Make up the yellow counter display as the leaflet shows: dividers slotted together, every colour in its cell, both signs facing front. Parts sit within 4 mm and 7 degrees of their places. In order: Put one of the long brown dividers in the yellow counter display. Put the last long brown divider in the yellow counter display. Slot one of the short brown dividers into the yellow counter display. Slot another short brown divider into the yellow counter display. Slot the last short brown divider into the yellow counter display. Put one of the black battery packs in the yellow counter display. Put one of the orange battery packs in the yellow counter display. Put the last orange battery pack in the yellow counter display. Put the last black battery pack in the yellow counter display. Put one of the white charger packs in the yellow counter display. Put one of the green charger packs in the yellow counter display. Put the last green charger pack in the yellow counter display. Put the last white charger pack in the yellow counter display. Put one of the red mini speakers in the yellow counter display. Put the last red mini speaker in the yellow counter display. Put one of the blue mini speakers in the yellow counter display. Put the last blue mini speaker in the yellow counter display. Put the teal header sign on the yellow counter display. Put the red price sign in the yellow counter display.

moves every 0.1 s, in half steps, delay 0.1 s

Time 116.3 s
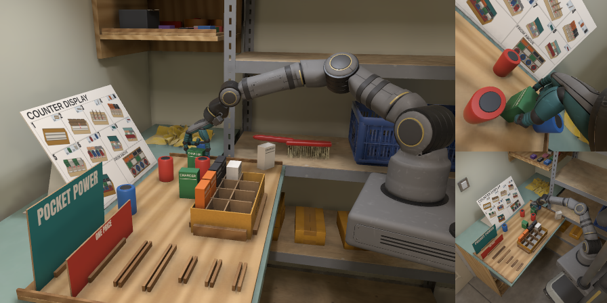C518 R475595533500600500406500535035t512506605i513570605m506536562e575530509

Rt501500500i500499500
Rt500504500i500496500m500500499
Rt501509499i501492499m500500497
R502490501t500511499i501489499
R502474501m500500497
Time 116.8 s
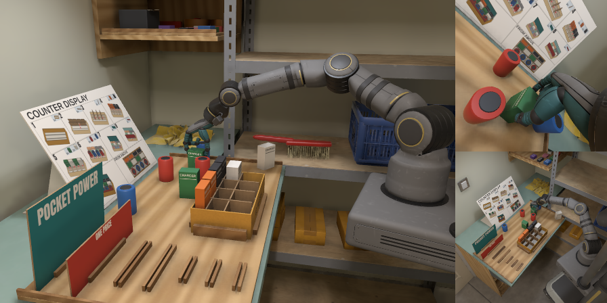C518 R475595533500600500406500535031t513508604i513567605m506537560e575530509

R502440501t500512499i501488498m500500497e509486500
R500402500
R502370496499496502500m500500497
R505350485499490502500
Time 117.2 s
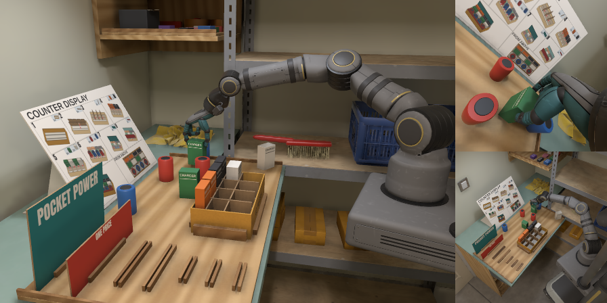C518 R475585533500600500406500535031t512508604i513567605m506537557e576528509

R511352457500476500500
R518370420500456500500m500500498
R525398391500438500500e531470499
R530430369500424500500e533482508
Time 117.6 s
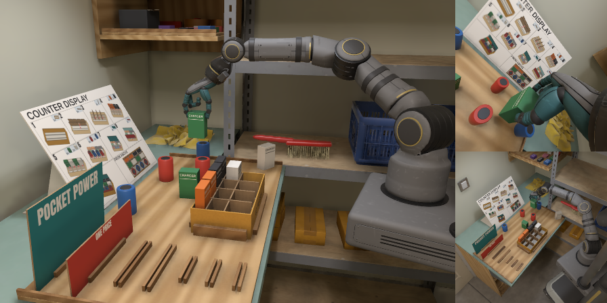C518 R477562525500600500402499520031t512508604i513566605m506537554e579521506

R531450356498418499500i501489499m500501499e526494511
R533462353498416499500e514500508
R532466350498416499500e500506504
R534468351500416500500e487510501
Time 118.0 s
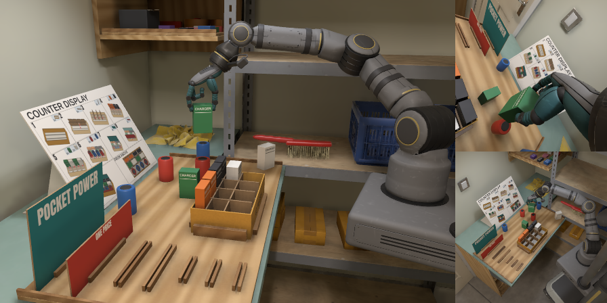C518 R482553505500600500402500481031t512508604i513567605m506537553e584518507

R532468350500414500500
R532468350498414499500
R532470350498414499500
R532470350498414499500
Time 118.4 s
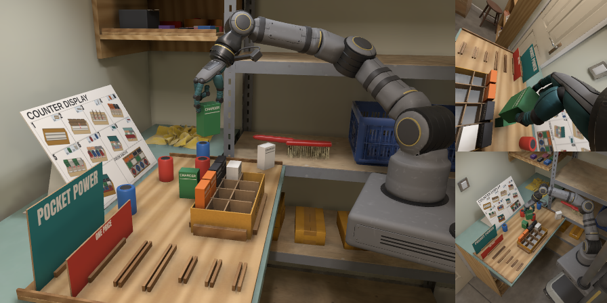C518 R488547477499600501426500433031t512509604i513567605m506538553e581520506

R532490354498416499500
R532518361498420499500
R526562387499434497500e449540482
R517602422500456500500e465548504
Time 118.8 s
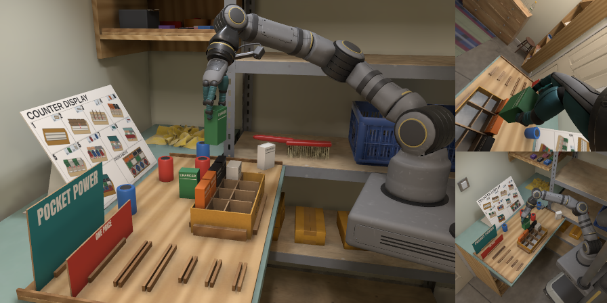C518 R492546456499600500460500409031t512509604i513567605m506538553e572522501

R510626458500476500500e482554520
R505634485
R503618497
R502592501
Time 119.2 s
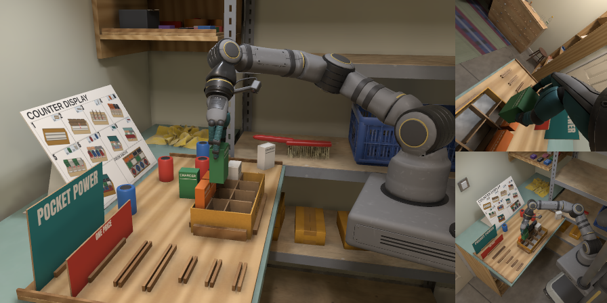C518 R494567446500600500479500402031t512509604i513567605m506538553e568530503

R502560501
hold
hold
R499500502
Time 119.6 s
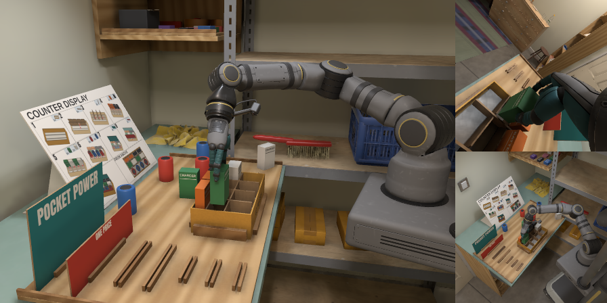C518 R495577446500600500479500402031t512509604i513567605m506538553e568534505

hold
Rt502512499
hold
hold
hold
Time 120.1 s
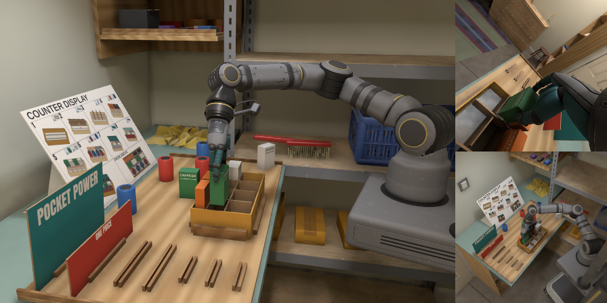C518 R494577446500600500479500402031t513509604i513567605m506538553e568535505

hold
R498504499
R496512498498500499500
R497528497
R498540499
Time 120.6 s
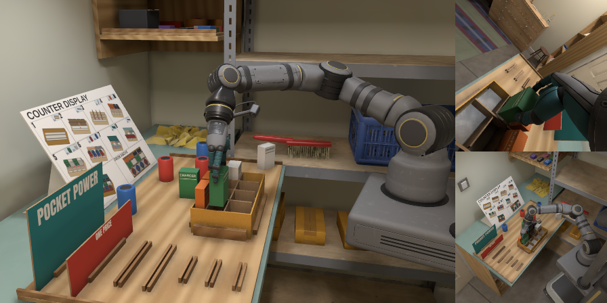C518 R494578445500600500479500402031t513509604i513567605m506538553e568535505

R502550501
R501552503
R501546503
R501536503e498520505
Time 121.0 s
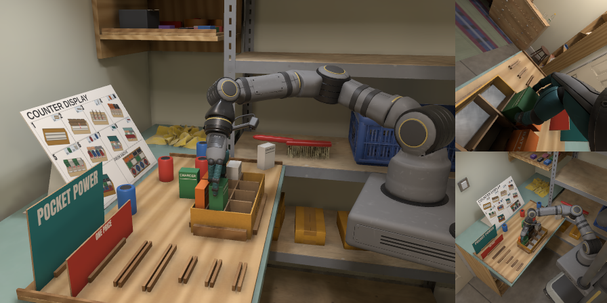C518 R494586445500600499479499402031t513509604i513567605m506538553e567538506

R501522503e497514503
R502512501e500512504
Rt500512499
hold
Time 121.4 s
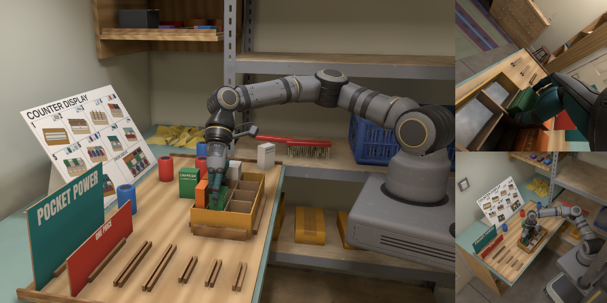C518 R494590445500600499479499402031t513509604i513567605m506538553e567540506

hold
Rt500509500i501491499
Rt500503500i500497500
Rt500499500i500501500
R499496502t500499500
R499484502t500498500i500502500
R501464503t500498500i500502500
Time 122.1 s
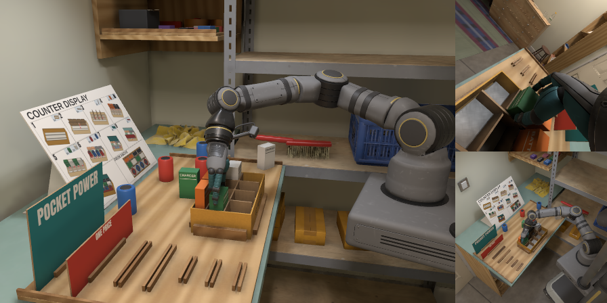C518 R494590445500600499479499402034t513507604i513569605m506538553e567541506

R499430506t500495500i500507500m500500501
R494404517500500504500m500499505
R481404548498498514500t500498500m500499506
R468424582496496524500t500504500i500497500m500499508
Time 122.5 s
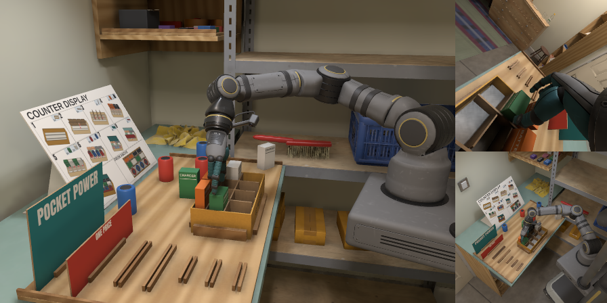C518 R494581446499600499479499402040t513503605i513574605m506537555e568537506

R455468611494494532500t500505500i500495500
R447508628493494536500t500505500e519550535
R445538633492494538500t500501500i499500500
R446548636492494538500t500504500i500496500m500501499
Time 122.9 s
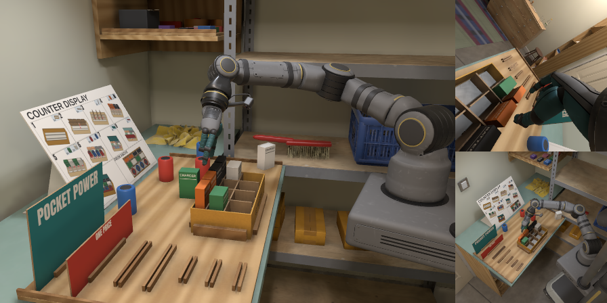C518 R488573459486599497482494402035t513506604i513572605m506536562e571538509

R448552630493496536500t500501500i500498500m500501500
R452550617493496534500t500502500i500498500
R466548586495498526500t500507500i500494500m500500499
R479542552t500501500i500501500m499500500
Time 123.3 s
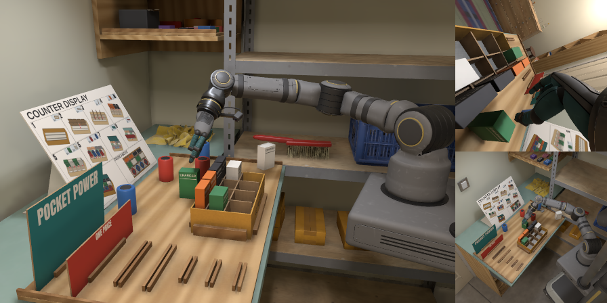C518 R477581483464593490488485402032t513509605i513569605m506537562e572549513

R492528523i500501500
R497514507501500503500i500503500m500500501
hold
hold
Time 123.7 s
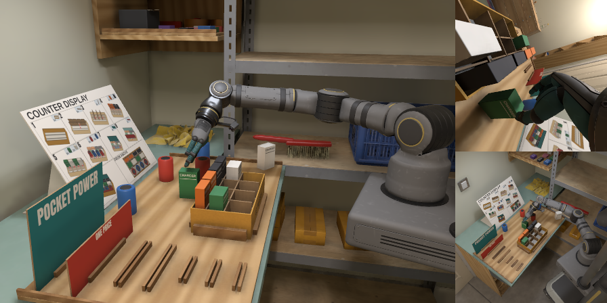C518 R474587489458590489489483402030t513510605i513569605m505537562e571553513

hold
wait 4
R500514500
R500530500t500503500i500497500
R500544500t500505500i500495500
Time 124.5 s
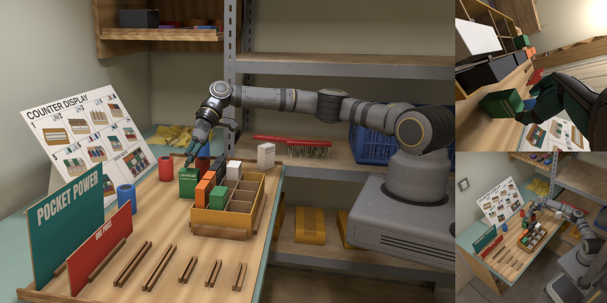C518 R474587489457590489489483402030t513510605i513569605m505537562e571554513

R500546500t500505500
R500534500t500505500i500495500
Rt500504500i500495500
Rt500504500i500494500
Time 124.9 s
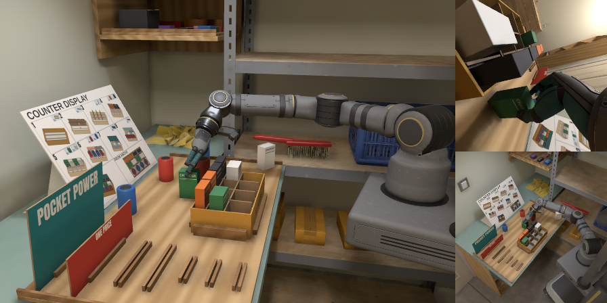C518 R474594489458590489489483402023t513515605i513564606m505537562e571557513

R502500501t500504500i500494500
Rt500504500i500499500
Rt500503499i501496499
R502490501t500507499i501491498m500500498
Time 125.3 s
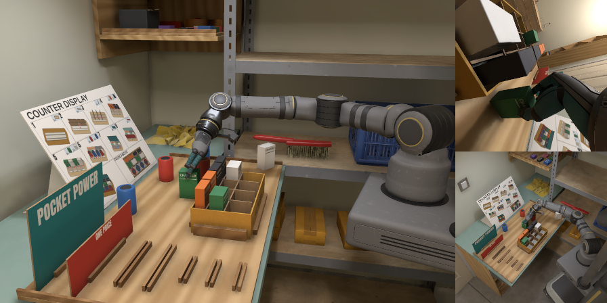C518 R474595489457590489489483402018t513518605i513560606m505537562e572557513

R500474500t501510498i502487497m500500497
R500442500e501480498
R503404499500502500500t501512497i501489497m500500497e503462499
R509374495500516500500e519444511
